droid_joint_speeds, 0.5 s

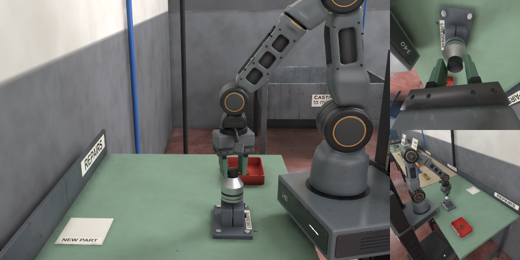R joints 15 0 143 0 37 75, 319 -69 158, 0 0 -100, 100 2 0, 38. Torso joints 575. Base. Camera 612 921 603, -18 -93 -31, -98 20 -1

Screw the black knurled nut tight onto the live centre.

[-0.01, 0.00, 0.00, -0.01, 0.00, -2.22, 0.60, 0.000, 0.000, 0.000, 0.000]
